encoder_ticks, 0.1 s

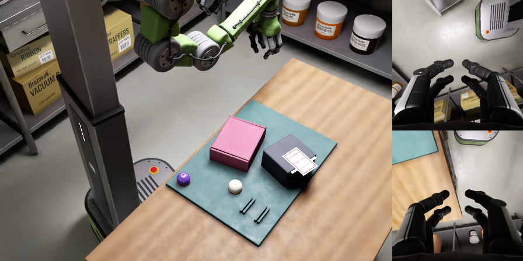R joints -3 -15 65 68 116 153 25, 490 -173 1008, 5 1 -100, -7 100 0, 29, tips 19 -23 146, 18 22 146, -18 22 147, -18 -22 147. L joints -4 -18 85 38 50 -134 43, 502 167 999, 0 -1 -100, -98 19 0, 15, tips 19 16 147, 18 -15 146, -18 -16 146, -18 16 146. Torso joints 806. Base. Camera -450 -1076 1972, 39 55 -73, 81 -58 0
2010,1880,2787,2818,3365,3791,2330,29,19,-23,146,18,22,146,-18,22,147,-18,-22,147,2003,1847,3018,2485,2622,518,2538,15,19,16,147,18,-15,146,-18,-16,146,-18,16,146,806,0,0,2048

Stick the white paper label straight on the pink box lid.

2022,1870,2798,2815,3350,3806,2338,29,19,-22,147,18,22,146,-18,23,146,-18,-22,147,2003,1846,3019,2486,2622,517,2539,16,19,16,146,18,-16,146,-18,-16,146,-18,16,146,806,0,0,2048
